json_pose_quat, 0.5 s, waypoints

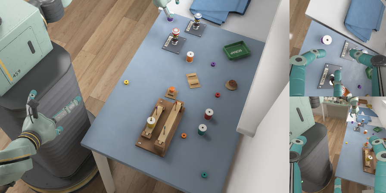R 354 -87 346, -32 84 -45, 91 14 -39, 142, tips 0 -82 147, 71 41 147, -71 41 147. L 304 693 131, 22 49 -84, 37 76 53, 59, tips 0 38 147, 33 -19 147, -32 -19 147. Camera 844 -335 1184, -29 44 -85, 83 56 0
{"right": {"position": [0.354, -0.087, 0.346], "rotation": [0.488, -0.626, -0.575, -0.196], "gripper": 0.142, "thumb": [0.000, -0.082, 0.147], "index": [0.071, 0.041, 0.147], "middle": [-0.071, 0.041, 0.147]}, "left": {"position": [0.304, 0.693, 0.131], "rotation": [0.054, 0.214, 0.936, 0.273], "gripper": 0.059, "thumb": [0.000, 0.038, 0.147], "index": [0.033, -0.019, 0.147], "middle": [-0.032, -0.019, 0.147]}}

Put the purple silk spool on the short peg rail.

{"right": {"position": [0.355, -0.087, 0.346], "rotation": [0.488, -0.626, -0.576, -0.196]}, "left": {"position": [0.280, 0.744, 0.072], "rotation": [0.052, 0.165, 0.940, 0.294], "index": [0.032, -0.019, 0.147], "middle": [-0.032, -0.018, 0.147]}}
